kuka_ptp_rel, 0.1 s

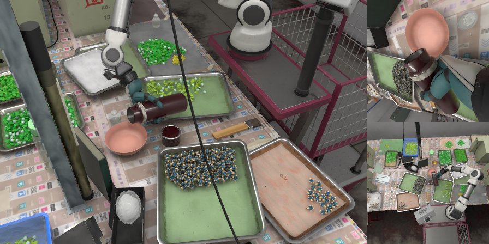R joints 35 61 51 107 2 47 52, 725 90 103, -58 81 -9, 21 3 -98, 44, tips 15 17 123, 20 73 124, 4 78 125, -13 83 121. Camera 985 873 887, -29 -64 -71, -91 40 0

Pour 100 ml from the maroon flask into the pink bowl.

PTP_REL {A1 -0.13, A2 0.32, A3 -0.25, A4 -0.30, A5 0.14, A6 0.38, A7 0.22}
GRIP(28.9)
